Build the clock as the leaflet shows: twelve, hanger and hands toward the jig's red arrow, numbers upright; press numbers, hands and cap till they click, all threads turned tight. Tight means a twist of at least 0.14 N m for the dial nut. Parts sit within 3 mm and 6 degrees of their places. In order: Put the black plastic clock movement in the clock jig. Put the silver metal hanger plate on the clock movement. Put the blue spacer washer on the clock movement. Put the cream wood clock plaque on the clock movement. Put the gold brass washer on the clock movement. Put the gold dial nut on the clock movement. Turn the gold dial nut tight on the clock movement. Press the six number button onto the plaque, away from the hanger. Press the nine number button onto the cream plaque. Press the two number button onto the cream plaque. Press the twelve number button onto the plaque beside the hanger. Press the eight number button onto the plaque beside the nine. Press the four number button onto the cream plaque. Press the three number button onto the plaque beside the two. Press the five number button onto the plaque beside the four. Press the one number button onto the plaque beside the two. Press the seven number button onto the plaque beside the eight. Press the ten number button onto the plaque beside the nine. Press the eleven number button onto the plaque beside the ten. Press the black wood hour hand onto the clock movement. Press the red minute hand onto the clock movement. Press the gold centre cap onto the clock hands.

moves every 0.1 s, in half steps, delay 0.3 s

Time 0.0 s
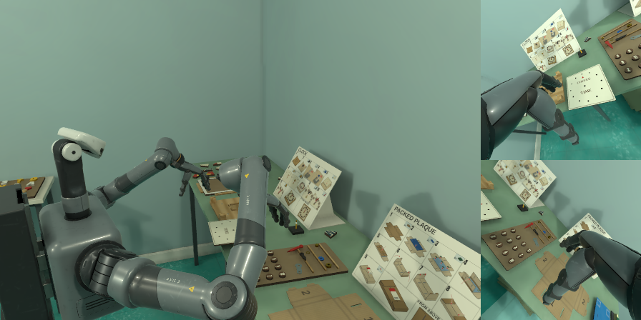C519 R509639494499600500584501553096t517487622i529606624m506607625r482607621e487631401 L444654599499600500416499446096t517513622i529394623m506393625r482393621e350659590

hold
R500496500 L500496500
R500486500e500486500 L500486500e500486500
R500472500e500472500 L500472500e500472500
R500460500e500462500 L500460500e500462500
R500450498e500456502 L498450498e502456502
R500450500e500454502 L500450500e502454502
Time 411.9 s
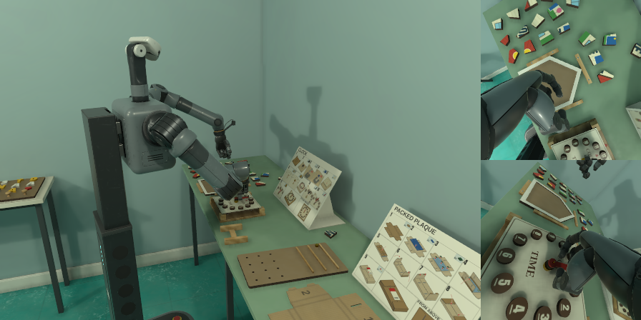C519 R491698673500600500504500600010t517528608i526565609m506544575r487540567e481633562 L475666740541571443528430434015t517475607i526432609m506456574r487460567e387572719

R511504505
hold
hold
hold
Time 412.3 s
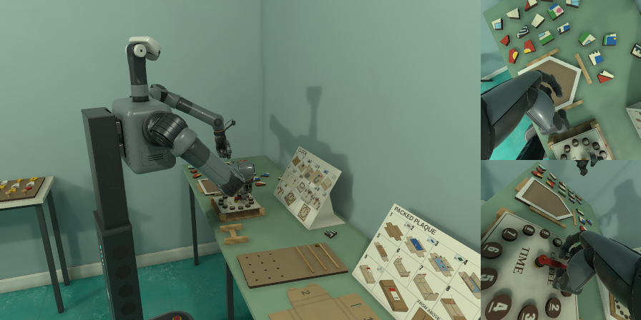C519 R495699674500600500502500600010t517528608i526565609m506544575r487540567e482631564 L475666740541571443528430434015t517475607i526432609m506456574r487460567e387572719

Rt500504500i500496500
hold
Ri500496500
Rt500502500i500495500
hold
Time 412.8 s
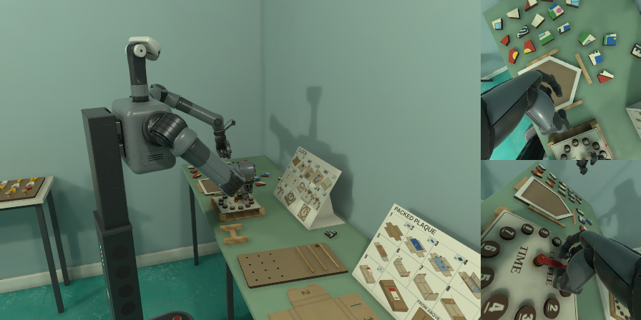C519 R496699674500600500502500600006t517531608i525562609m506544575r487540567e482631564 L475666740541571443528430434015t517475607i526432609m506456574r487460567e387572719

Rt500502500i500496500
Rt500503500
Rt500503500
Rt500500499
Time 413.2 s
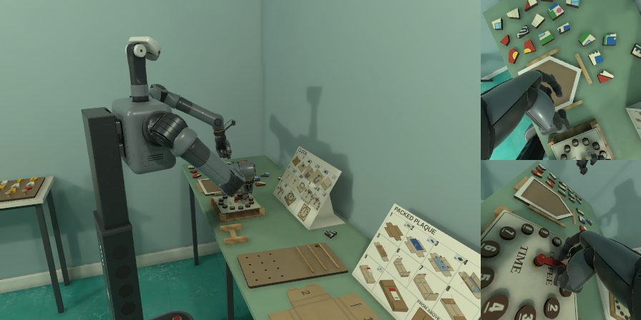C519 R496699674500600500502500600001t517533608i525558609m506544575r487540567e482631564 L475666740541571443528430434015t517475607i526432609m506456574r487460567e387572719

Rt501501498i500497498m500500498r500501498
R500502500m500500497r500500497
Rt501503499i500496498
Rm500500497r500500497
Ri500497499m500500497r500500497
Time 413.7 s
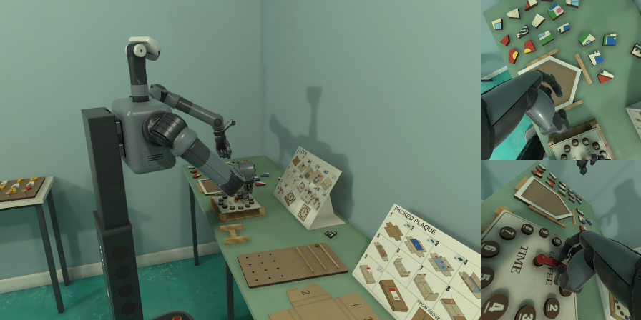C519 R496699674500600500502500600000t517534607i525556608m506544574r487540566e482631564 L475666740541571443528430434015t517475607i526432609m506456574r487460567e387572719

Rm500500497
Rr500501498
hold
Rt500502499i500498499
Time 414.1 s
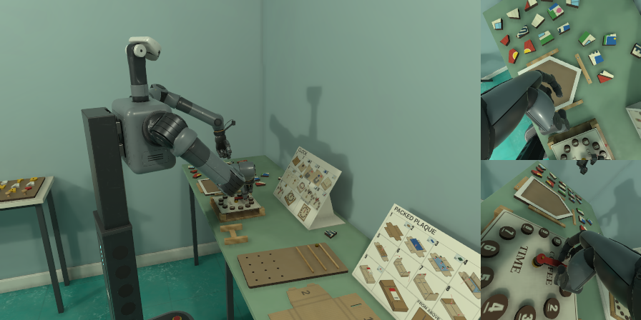C519 R496699674500600500502500600000t517534607i525556608m506544570r487540562e482631564 L475666740541571443528430434015t517475607i526432609m506456574r487460567e387572719

Rt500500499i500499500m500500501r500499501
Rt500499500i500501500
Rt500498500i500502500
Rt500497500i500503500
Rt500496500i500504500
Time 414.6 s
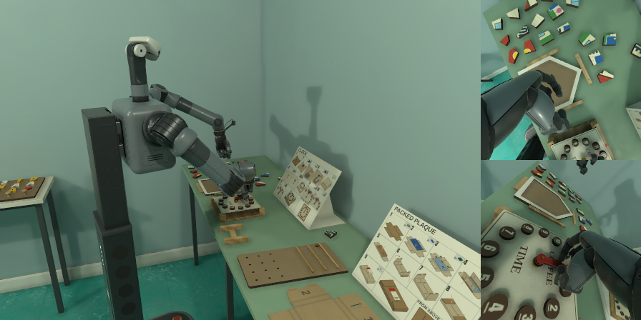C519 R496699674500600500502500600000t517533607i525556608m506544569r487541561e482631564 L475666740541571443528430434015t517475607i526432609m506456574r487460567e387572719

Ri500504500
Ri500504500m500500503r500500503
Rt500500501m500500504r500500504
Rm500500504r500500504
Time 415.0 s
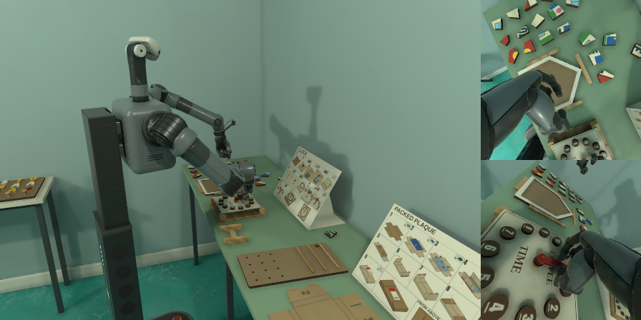C519 R496699674500600500502500600005t517530607i525560608m506544569r487540561e482631564 L475666740541571443528430434015t517475607i526432609m506456574r487460567e387572719

R500496500i500501501m500500503
R500490500
R500484498r500500501
R500478498
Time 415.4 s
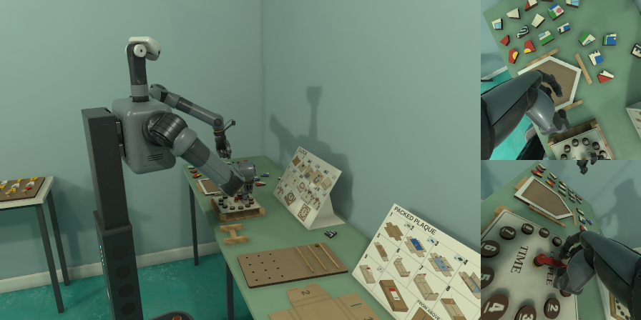C519 R496699674500600500502500600007t517529608i525563608m506544573r487540565e482631564 L475666740541571443528430434015t517475607i526432609m506456574r487460567e387572719

R495478495
R488482489
R488488486
R488490488
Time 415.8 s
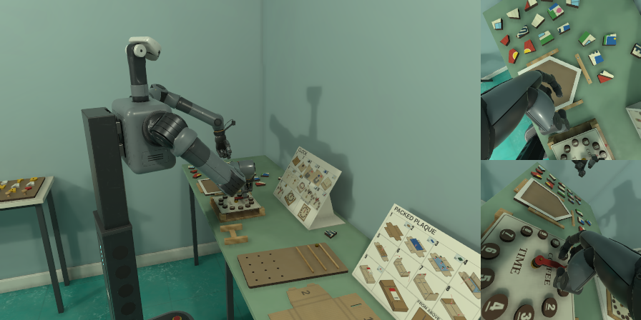C519 R496696674500600500502500600007t517530608i525563609m506544575r487540566e483630562 L475666740541571443528430434015t517475607i526432609m506456574r487460567e387572719

R491494491
hold
hold
hold
